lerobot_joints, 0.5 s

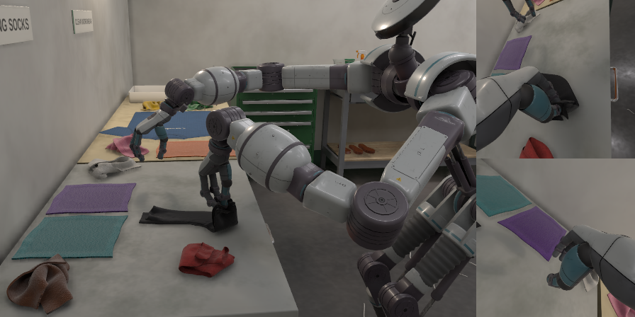R joints 115 44 -88 80 67 -55 34, 939 -254 912, 0 0 -100, 99 14 0, 46, tips 21 25 153, 30 91 155, 6 91 155. L joints 85 39 -49 103 68 -90 -3, 715 142 885, -18 23 -96, -57 77 29, 0, tips 23 -51 151, 30 -71 154, 6 -68 153. Torso joints 391. Base. Camera 818 1332 1394, -12 -95 -30, -99 12 1
{"right_j1.pos": 115.2, "right_j2.pos": 44.0, "right_j3.pos": -88.5, "right_j4.pos": 79.6, "right_j5.pos": 66.7, "right_j6.pos": -55.3, "right_j7.pos": 34.2, "right_grip.pos": 38, "right_thumb_x.pos": 21.1, "right_thumb_y.pos": 25.0, "right_thumb_z.pos": 152.9, "right_index_x.pos": 30.2, "right_index_y.pos": 91.2, "right_index_z.pos": 154.6, "right_middle_x.pos": 6.0, "right_middle_y.pos": 91.1, "right_middle_z.pos": 154.8, "left_j1.pos": 85.5, "left_j2.pos": 39.3, "left_j3.pos": -49.4, "left_j4.pos": 103.3, "left_j5.pos": 68.0, "left_j6.pos": -90.4, "left_j7.pos": -3.0, "left_grip.pos": 0, "left_thumb_x.pos": 22.5, "left_thumb_y.pos": -50.7, "left_thumb_z.pos": 151.2, "left_index_x.pos": 29.6, "left_index_y.pos": -71.2, "left_index_z.pos": 154.0, "left_middle_x.pos": 6.3, "left_middle_y.pos": -67.9, "left_middle_z.pos": 152.9, "t1.pos": 391.3, "forward.pos": 0.0, "left.pos": 0.0, "turn_left.pos": 0.0}

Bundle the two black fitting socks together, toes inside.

{"right_j1.pos": 115.2, "right_j2.pos": 44.0, "right_j3.pos": -88.5, "right_j4.pos": 79.6, "right_j5.pos": 66.7, "right_j6.pos": -55.3, "right_j7.pos": 34.2, "right_grip.pos": 38, "right_thumb_x.pos": 21.2, "right_thumb_y.pos": 25.3, "right_thumb_z.pos": 152.9, "right_index_x.pos": 30.2, "right_index_y.pos": 90.4, "right_index_z.pos": 154.5, "right_middle_x.pos": 6.0, "right_middle_y.pos": 91.2, "right_middle_z.pos": 154.8, "left_j1.pos": 91.9, "left_j2.pos": 31.3, "left_j3.pos": -54.6, "left_j4.pos": 93.9, "left_j5.pos": 65.4, "left_j6.pos": -97.9, "left_j7.pos": 2.9, "left_grip.pos": 0, "left_thumb_x.pos": 23.6, "left_thumb_y.pos": -68.7, "left_thumb_z.pos": 144.0, "left_index_x.pos": 28.9, "left_index_y.pos": -57.1, "left_index_z.pos": 148.7, "left_middle_x.pos": 6.4, "left_middle_y.pos": -64.0, "left_middle_z.pos": 150.8, "t1.pos": 391.3, "forward.pos": 0.1, "left.pos": 0.2, "turn_left.pos": 0.0}
